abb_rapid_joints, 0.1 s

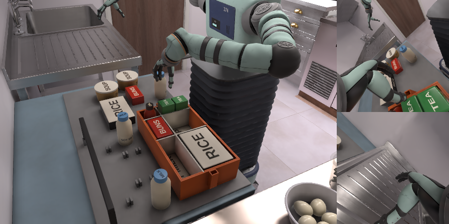R joints 87 112 -85 112 100 -54 47, 461 -459 249, 0 1 -100, 100 -9 0, 81, tips 13 -22 96, 18 101 97, 3 101 98. L joints 66 73 -57 116 119 -65 -8, 439 161 182, 1 1 -100, -22 98 1, 55, tips 13 -5 105, 18 -73 105, 4 -73 106. Torso joints 250. Base. Camera 780 924 649, -34 -73 -59, -91 42 0
T_ROB_R: MoveAbsJ [86.7,111.7,-85.2,112.5,100.5,-53.9,46.5], vmax, fine, tool0;
T_ROB_R: g_MoveTo 80.6;
T_ROB_R: Set_thumb [12.6,-22.5,95.9];
T_ROB_R: Set_index [17.6,100.9,97.1];
T_ROB_R: Set_middle [3.4,101.4,98.1];
T_ROB_L: MoveAbsJ [66.1,73.0,-56.6,115.7,119.3,-64.8,-8.1], vmax, fine, tool0;
T_ROB_L: g_MoveTo 55.4;
T_ROB_L: Set_thumb [12.8,-5.4,104.6];
T_ROB_L: Set_index [18.3,-73.3,105.3];
T_ROB_L: Set_middle [4.0,-73.5,105.5];
Set_torso [250.4];
Set_base [0.0,0.0,0.0];

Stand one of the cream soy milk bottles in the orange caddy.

T_ROB_R: Set_thumb [12.3,-21.8,96.5];
T_ROB_R: Set_index [17.6,100.8,96.3];
T_ROB_R: Set_middle [3.4,101.5,97.9];
T_ROB_L: MoveAbsJ [70.3,70.1,-60.7,122.8,103.5,-60.9,16.4], vmax, fine, tool0;
T_ROB_L: g_MoveTo 55.3;
T_ROB_L: Set_thumb [12.9,-5.8,104.6];
Set_base [0.0,-0.2,0.0];
